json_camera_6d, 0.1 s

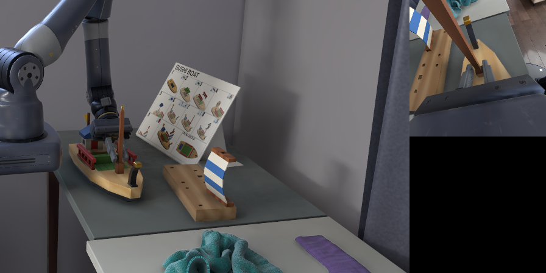R -238 57 1855, 32 80 -50, -88 7 -46, 24. Base. Camera 689, 8 -96 -28
{"arm": {"position": [-0.238, 0.057, 1.855], "rotation": [0.339, -0.593, -0.730, -0.883, 0.067, -0.464], "gripper": 0.024}, "base": [0.000, 0.000, 0.000]}

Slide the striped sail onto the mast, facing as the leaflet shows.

{"arm": {"position": [-0.245, 0.023, 1.863], "rotation": [0.339, -0.593, -0.730, -0.883, 0.068, -0.465], "gripper": 0.024}, "base": [0.000, 0.000, 0.000]}
